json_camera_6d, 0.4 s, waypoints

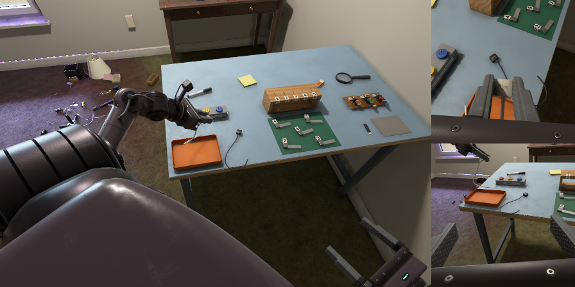R 305 214 522, -52 -53 67, 85 -42 33, 110. L -30 -90 800, 66 6 75, 51 70 -50, 21. Camera 817, 0 -59 -81
{"right": {"position": [0.305, 0.214, 0.522], "rotation": [-0.107, -0.741, -0.663, 0.848, -0.416, 0.328], "gripper": 0.110}, "left": {"position": [-0.030, -0.090, 0.800], "rotation": [0.558, -0.711, -0.428, 0.506, 0.701, -0.503], "gripper": 0.021}}

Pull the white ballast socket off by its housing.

{"right": {"position": [0.305, 0.214, 0.522], "rotation": [-0.108, -0.740, -0.664, 0.848, -0.417, 0.327], "gripper": 0.110}, "left": {"position": [-0.021, -0.067, 0.786], "rotation": [0.598, -0.646, -0.474, 0.377, 0.749, -0.545], "gripper": 0.000}}
